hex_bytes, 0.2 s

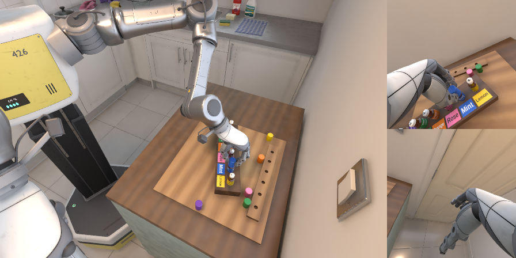R -189 373 80, 0 100 0, 64 0 -77, 104, tips 9 -10 133, 25 112 135, 7 113 135, -11 113 131. L 140 594 404, 0 100 -4, -98 1 20, 16, tips 16 -33 134, 26 -65 136, 7 -64 135, -11 -47 60. Base. Camera 699, 0 73 68, 100 0 0

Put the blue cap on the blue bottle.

8008008008008008000008008008008008008008008008008008008008027F97F8800800800DCA7F38A682680E7998258017B381A800800800800800800
